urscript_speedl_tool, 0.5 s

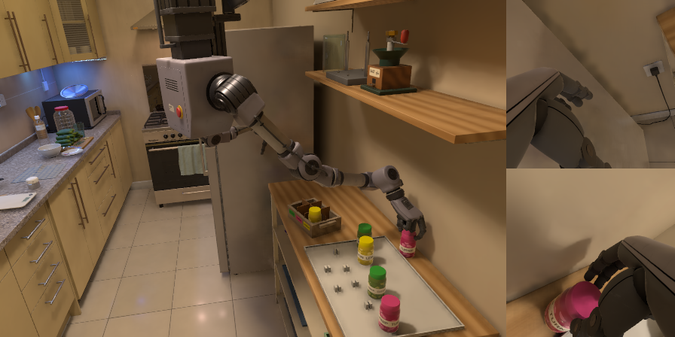R 528 741 1099, 0 100 0, 61 0 -79, 50, tips 15 15 124, 24 81 126, 5 79 126, -11 40 66, -27 38 59. L 58 693 1946, 0 100 0, -85 0 -53, 96, tips 15 12 123, 26 -105 124, 5 -106 125, -16 -106 122, -40 -102 103. Base. Camera 1699, -2 38 92, 100 6 0

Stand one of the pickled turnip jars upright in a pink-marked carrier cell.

speedl(in_tool([0.000, 0.000, 0.002, 0.00, 0.00, 0.00]), a=5) # right
rq_move(183) # right
set_thumb([0.005, 0.056, -0.017]) # right
set_index([-0.002, -0.033, -0.007]) # right
set_middle([0.000, -0.029, -0.010]) # right
set_ring([0.000, 0.000, -0.005]) # right
set_little([0.000, 0.000, -0.004]) # right
speedl(in_tool([0.000, 0.000, 0.000, 0.00, 0.00, 0.00]), a=5) # left
rq_move(0) # left
set_thumb([0.000, 0.000, 0.000]) # left
set_index([0.000, 0.000, 0.000]) # left
set_middle([0.000, 0.000, 0.000]) # left
set_ring([0.000, 0.000, 0.000]) # left
set_little([0.000, 0.000, 0.000]) # left
set_base([0.000, 0.000, 0.000])
